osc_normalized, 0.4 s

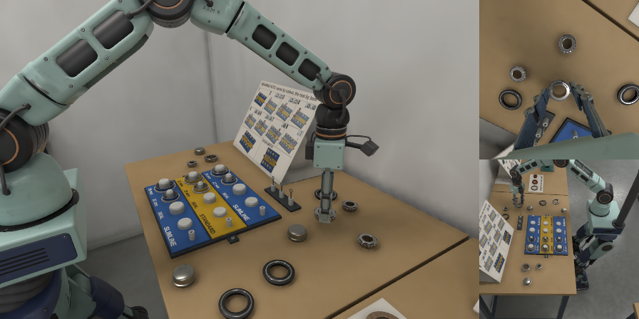R 612 -158 42, 0 -1 -100, -71 -70 0, 52. Base. Camera 188 -591 435, 39 83 -40, 89 -45 -6

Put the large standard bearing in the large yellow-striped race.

[-0.213, 0.413, 0.213, 0.000, 0.000, 0.000, 0.38, 0.000, 0.000, 0.000]
